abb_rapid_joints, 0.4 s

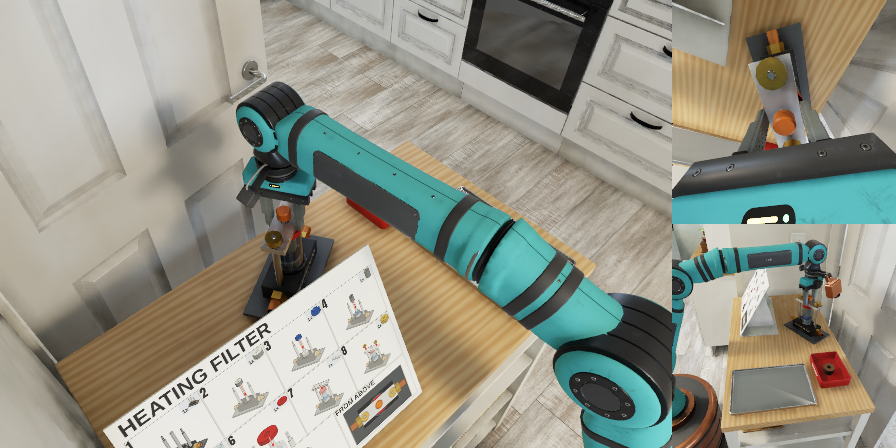R joints -23 17 70 0 93 65, 771 300 173, -1 -1 -100, 67 74 -1, 44. Camera 153 507 893, 59 -30 -75, -45 -89 0
MoveAbsJ [-23.1,17.4,70.1,-0.3,92.6,65.0], vmax, fine, tool0;
g_MoveTo 43.9;

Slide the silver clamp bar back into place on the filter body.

MoveAbsJ [-25.6,16.6,70.8,0.0,92.4,76.5], vmax, fine, tool0;
g_MoveTo 30.4;
